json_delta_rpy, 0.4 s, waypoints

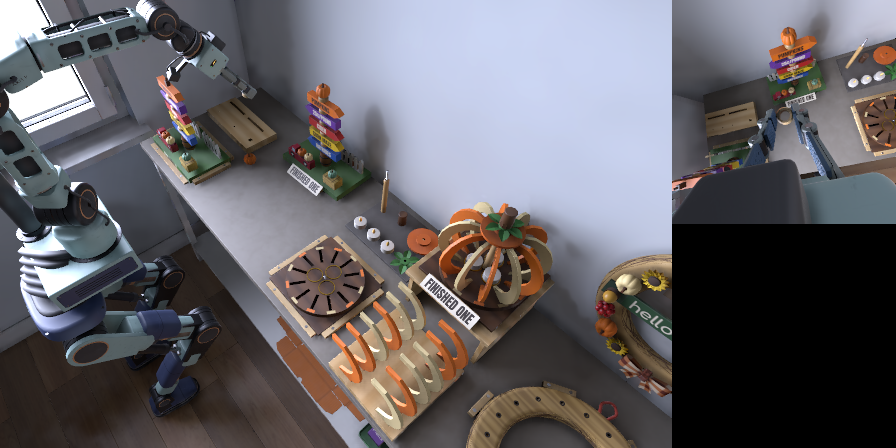R 528 -58 387, 56 1 -83, 1 -100 -1, 28. Base. Camera 95 -972 1053, 39 49 -78, 77 -63 -1

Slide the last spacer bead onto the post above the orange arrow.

{"arm": {"position": {"x": -63.4, "y": 151.5, "z": 6.9}, "rotation": {"roll": 0.0, "pitch": 0.1, "yaw": 0.0}, "grip": 0.12}, "base": {"forward": 0.0, "left": 0.2, "turn_left": 0.0}}
